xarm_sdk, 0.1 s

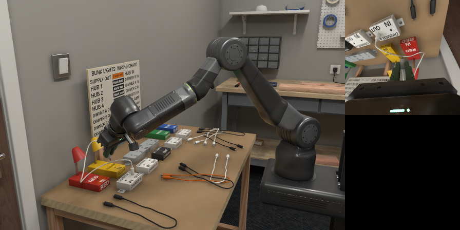R 680 341 148, 52 -28 -81, 30 95 -13, 12. Base. Camera 81 1183 567, 37 -89 -27, -92 -38 -1
arm.set_servo_cartesian([679.5, 340.7, 147.6, -171.0, 35.2, 167.6])
arm.set_gripper_position(96)
base.move(0.0, 0.0, 0.0)

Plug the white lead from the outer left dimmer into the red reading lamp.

arm.set_servo_cartesian([702.6, 343.0, 136.0, -173.5, 46.0, 156.9])
arm.set_gripper_position(3)
base.move(0.1, -0.2, 0.0)
